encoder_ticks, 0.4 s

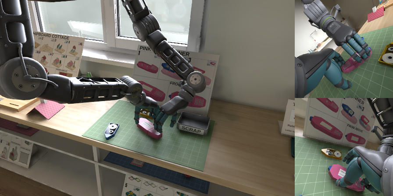R joints 12 24 -71 91 25 -36 3, 275 53 47, -10 6 -99, 47 88 1, 65, tips 15 7 125, 21 87 126, 4 87 125, -12 87 122. L joints 23 10 -44 54 73 -79 -112, 371 39 41, -10 -15 -98, 58 80 -18, 64, tips 15 -8 125, 21 -86 126, 4 -86 125, -12 -87 122. Torso joints 675. Base. Camera 572 -697 593, -31 82 -48, 93 37 2
2183,2317,1242,3083,2331,1643,2078,65,15,7,125,21,87,126,4,87,125,-12,87,122,2306,2162,1552,2667,2874,1150,779,64,15,-8,125,21,-86,126,4,-86,125,-12,-87,122,675,0,0,2048

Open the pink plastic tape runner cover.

2179,2301,1237,3034,2326,1678,2067,52,15,14,125,21,78,126,4,79,125,-12,79,122,2300,2158,1550,2642,2873,1160,751,64,15,-7,125,21,-87,126,4,-86,125,-12,-87,122,675,0,0,2048
